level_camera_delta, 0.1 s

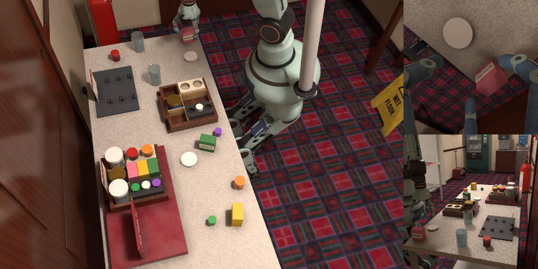R -59 1141 1319, 0 100 -1, -48 1 88, 84, tips 0 -50 146, 43 25 147, -44 25 146. Base. Camera 1260, 0 83 55, 100 0 0

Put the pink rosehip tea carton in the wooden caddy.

R494507545502521500499t500500500i500500500m500500500 B500500500
